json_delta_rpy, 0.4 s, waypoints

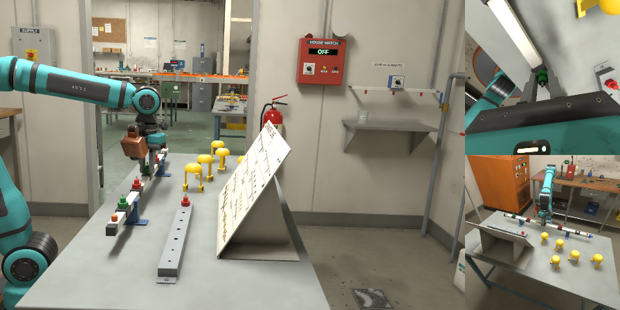R 400 141 89, -1 0 -100, 99 -11 -1, 22. Camera 865 -1007 446, -16 96 -24, 98 17 4

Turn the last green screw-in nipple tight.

{"arm": {"position": {"x": -0.2, "y": 0.6, "z": 1.1}, "rotation": {"roll": 0.0, "pitch": 0.0, "yaw": -44.4}, "grip": 0.00}}
